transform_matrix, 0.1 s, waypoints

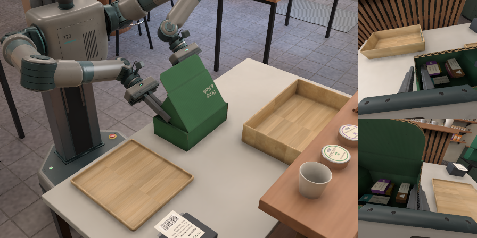R 672 20 103, 90 13 -43, 14 -99 0, 2. L 641 243 132, 76 10 -64, 13 -99 -1, 22. Base. Camera 1516 -673 927, -60 53 -61, 66 75 -1
right matrix: 0.422 0.144 0.895 0.672 0.066 -0.990 0.129 0.020 0.904 0.004 -0.427 0.103; gripper: 0.002
left matrix: 0.634 0.127 0.763 0.641 0.076 -0.992 0.102 0.243 0.770 -0.007 -0.638 0.132; gripper: 0.022
base: 0.000 0.000 0.000

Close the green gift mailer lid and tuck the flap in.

right matrix: 0.424 0.139 0.895 0.672 0.066 -0.990 0.122 0.021 0.903 0.008 -0.430 0.103; gripper: 0.000
left matrix: 0.646 0.130 0.752 0.627 0.080 -0.991 0.103 0.242 0.759 -0.006 -0.651 0.142
base: -0.001 0.001 -0.001
